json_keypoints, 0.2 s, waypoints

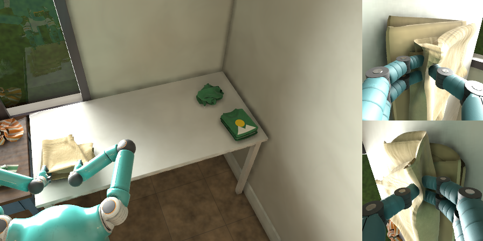R 496 -47 69, 75 1 -67, -67 0 -75, 0, tips 0 -11 144, 12 6 144, -12 6 146. L 488 141 68, 74 1 -67, 67 1 74, 2, tips 0 14 144, 12 -5 145, -12 -6 145. Base. Camera -537 -367 1608, 63 -16 -76, -20 -98 4
{"right": {"points": [406.7, -48.1, 148.9, 503.0, -47.3, 76.6, 489.4, -47.4, 61.4], "thumb": [0.0, -11.4, 144.3], "index": [11.5, 5.9, 144.5], "middle": [-11.5, 6.2, 146.1]}, "left": {"points": [399.1, 139.6, 148.6, 495.4, 141.0, 76.2, 480.6, 140.8, 59.8], "thumb": [0.0, 13.9, 143.9], "index": [11.5, -4.9, 145.4], "middle": [-11.5, -5.7, 144.6]}, "base": [0.0, 0.0, 0.000]}

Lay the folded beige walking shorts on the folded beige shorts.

{"right": {"points": [401.7, -47.8, 147.9, 497.9, -47.1, 75.5, 484.6, -47.2, 60.5], "thumb": [0.0, 14.3, 129.2], "index": [11.5, -11.2, 135.8], "middle": [-11.5, -15.0, 134.6]}, "left": {"points": [395.1, 139.8, 147.5, 490.7, 141.2, 74.4, 477.3, 141.0, 59.6], "thumb": [0.0, -10.4, 131.1], "index": [11.5, 14.6, 134.7], "middle": [-11.5, 11.2, 135.9]}, "base": [0.1, -0.1, 0.000]}
